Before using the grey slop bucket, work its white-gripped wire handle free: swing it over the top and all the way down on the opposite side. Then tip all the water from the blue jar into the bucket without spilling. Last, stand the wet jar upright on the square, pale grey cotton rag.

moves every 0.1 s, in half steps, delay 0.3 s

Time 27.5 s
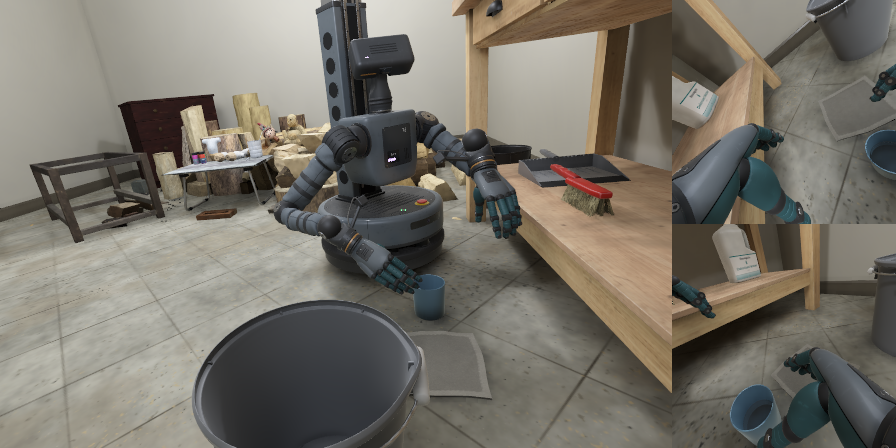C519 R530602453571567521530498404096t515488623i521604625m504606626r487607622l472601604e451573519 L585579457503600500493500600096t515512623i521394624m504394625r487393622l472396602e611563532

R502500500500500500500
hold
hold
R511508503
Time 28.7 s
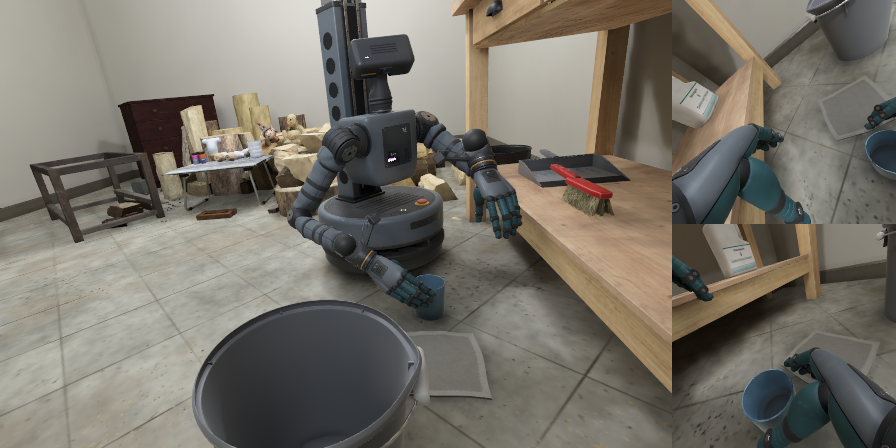C519 R541615457575563520526500403096t515488623i521604625m504606626r487607622l472602604e459580525 L585579457503600500493500600096t515512623i521394624m504394625r487393622l472396602e611563532

hold
hold
hold
hold
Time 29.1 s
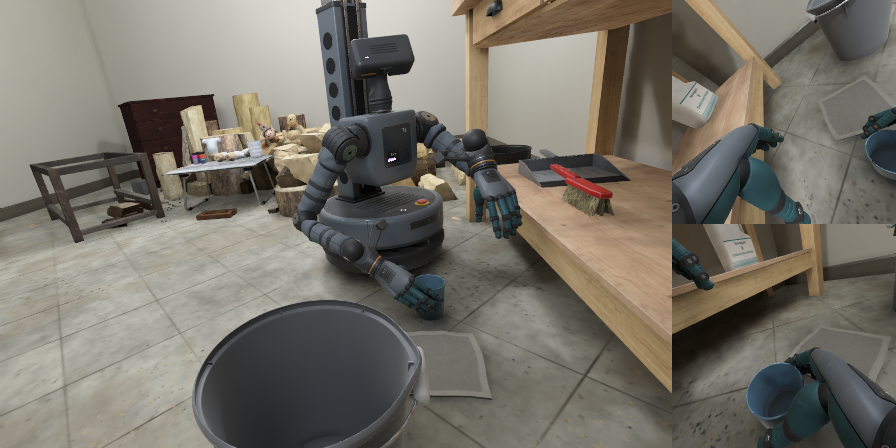C519 R545620458575563520526500403096t515488623i521604625m504606626r487607622l472602603e463583525 L585579457503600500493500600096t515512623i521394624m504394625r487393622l472396602e611563532

R500500500
R500500498l500502499
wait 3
R502500501t500510502i500496501m500496500r500495500l500497502
R502502501i500495501
R502502501t500509501i500496500m500496500l500497502
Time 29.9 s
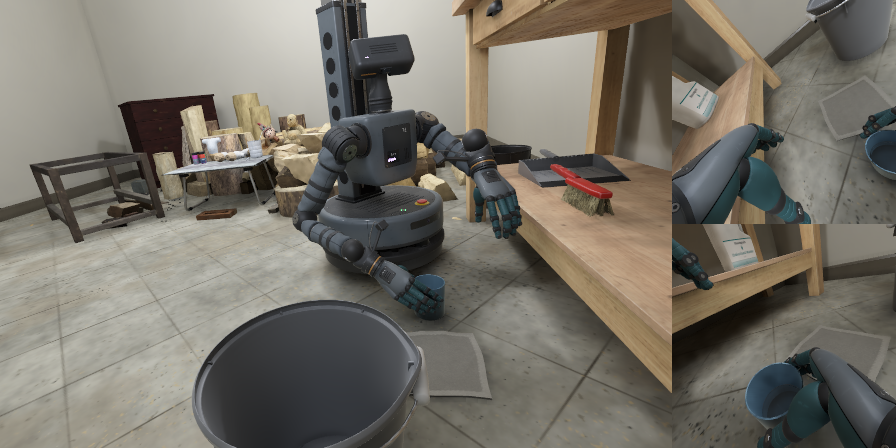C519 R545620458575563520526500403096t515488623i521604625m504606626r487607622l472604602e463583525 L585579457503600500493500600096t515512623i521394624m504394625r487393622l472396602e611563532

R502502501t500505500i500505499m500496500r500496500l500496502
R502502501t500499500m500496500r500496500
Rm500496500r500496500l500496502
R502500500m500495500r500496500l500495502
